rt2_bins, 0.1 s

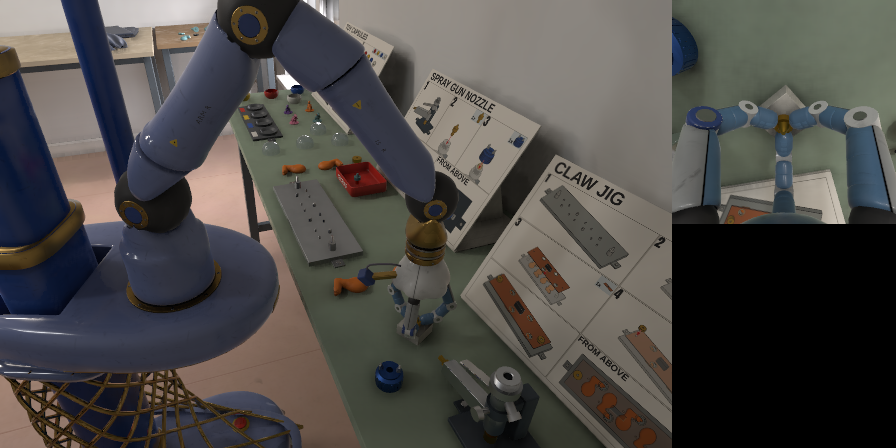R 480 -27 18, -1 0 -100, 32 95 0, 14, tips 0 -16 132, 13 7 132, -12 7 131. Base. Camera 391 -610 605, -6 83 -55, 100 7 -1

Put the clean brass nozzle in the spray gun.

0 128 128 128 128 128 128 255 128 128 128 128 128 128 128 128 129 128 128 128
